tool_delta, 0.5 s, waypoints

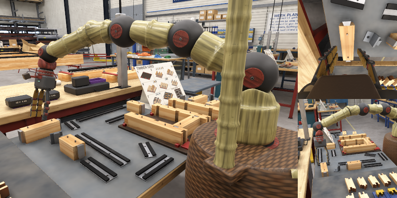R -495 329 904, -16 96 -22, 79 -1 -61, 68. Base. Camera 436, 0 27 96, 100 0 0

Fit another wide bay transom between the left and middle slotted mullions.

R512502547501500500500 B500500500
